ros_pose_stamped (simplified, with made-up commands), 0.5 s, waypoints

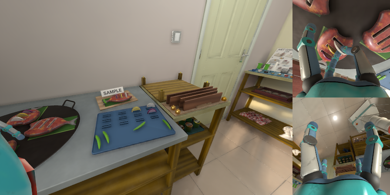R 301 -379 424, 0 0 -100, 0 100 0, 126, tips 0 -73 123, 72 0 123, 0 72 123, -72 0 123. L 19 587 58, -1 0 -100, 64 77 0, 0, tips 0 7 122, 75 0 122, 0 -6 123, -75 0 122. Base. Head 40 27. Camera 146 59 333, 68 57 -45, 64 -77 0
right_pose: {position: {x: 0.3007, y: -0.3791, z: 0.4235}, orientation: {x: 0.000, y: -1.000, z: 0.000, w: 0.000}}
right_gripper: {position: 0.1261}
right_thumb: {thumb_x: 0.0000, thumb_y: -0.0726, thumb_z: 0.1232}
right_index: {index_x: 0.0724, index_y: 0.0000, index_z: 0.1233}
right_middle: {middle_x: 0.0000, middle_y: 0.0724, middle_z: 0.1233}
right_ring: {ring_x: -0.0724, ring_y: 0.0000, ring_z: 0.1233}
left_pose: {position: {x: 0.0186, y: 0.5866, z: 0.0584}, orientation: {x: -0.338, y: -0.941, z: 0.000, w: 0.003}}
left_gripper: {position: 0.0000}
left_thumb: {thumb_x: 0.0000, thumb_y: 0.0069, thumb_z: 0.1224}
left_index: {index_x: 0.0752, index_y: 0.0000, index_z: 0.1216}
left_middle: {middle_x: 0.0000, middle_y: -0.0062, middle_z: 0.1229}
left_ring: {ring_x: -0.0753, ring_y: 0.0000, ring_z: 0.1222}
base: {forward: 0.0000, left: 0.0000, turn_left: 0.000}
head: {pan: 0.698, tilt: 0.471}

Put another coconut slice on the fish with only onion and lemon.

right_pose: {position: {x: 0.3005, y: -0.3792, z: 0.4234}, orientation: {x: 0.000, y: -1.000, z: 0.000, w: 0.000}}
right_index: {index_x: 0.0723, index_y: 0.0000, index_z: 0.1233}
left_pose: {position: {x: 0.0182, y: 0.5869, z: 0.0463}, orientation: {x: -0.338, y: -0.941, z: 0.000, w: 0.003}}
left_gripper: {position: 0.0006}
left_thumb: {thumb_x: 0.0000, thumb_y: -0.0017, thumb_z: 0.1176}
left_index: {index_x: 0.0748, index_y: 0.0000, index_z: 0.1218}
left_middle: {middle_x: 0.0000, middle_y: 0.0066, middle_z: 0.1153}
left_ring: {ring_x: -0.0750, ring_y: 0.0000, ring_z: 0.1224}
